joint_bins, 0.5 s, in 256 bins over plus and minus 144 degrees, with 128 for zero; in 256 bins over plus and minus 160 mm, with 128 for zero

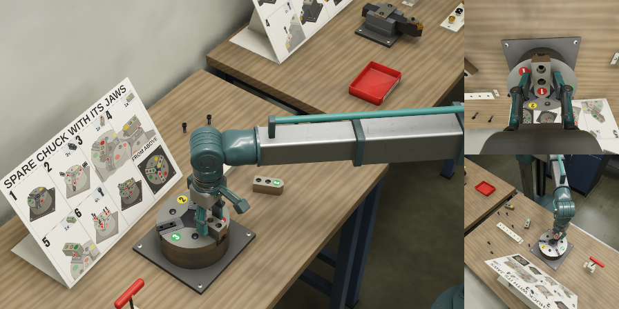R joints 48 90 190 175 0 -90 42, 603 -612 123, 0 0 -100, 100 1 0, 42. Torso joints 687. Base. Camera 1376 56 1390, -55 -43 -72, -61 79 -1

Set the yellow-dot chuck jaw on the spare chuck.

131 131 109 110 128 125 136 111 128 128 128 128
